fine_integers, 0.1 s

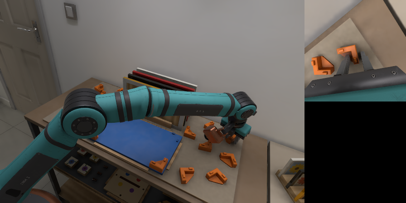R 726 -759 34, 27 -12 -96, -42 -91 0, 33. Camera -10 -648 645, 76 31 -57, 42 -90 8
72617,-75905,3398,29765,-6526,4458,3345

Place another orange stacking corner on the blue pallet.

72624,-75907,3407,29764,-6526,4456,3
